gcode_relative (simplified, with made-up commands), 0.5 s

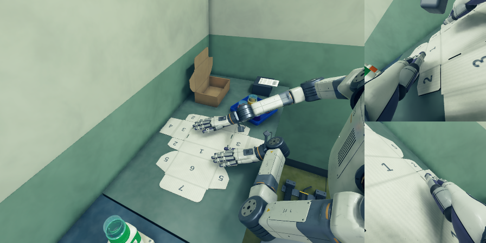R 607 -243 771, 34 13 -93, 87 34 36, 29, tips 55 104 74, 26 142 99, 4 153 102, -18 145 97, -39 121 88. L 436 -102 771, 33 12 -94, -88 -32 -35, 28, tips 55 -104 74, 26 -141 100, 4 -154 102, -17 -144 98, -40 -120 88. Base. Camera 283 508 1564, 43 -64 -64, -87 -49 -9

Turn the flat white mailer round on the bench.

T1 G91 G1 X0.7 Y-0.3 Z-36.8 A0.0 B0.0 C0.0 S28.4
T2 G91 G1 X0.1 Y0.6 Z-37.7 A0.0 B0.0 C0.0 S28.1
T2 M100 (index) 0.7 0.9 1.1
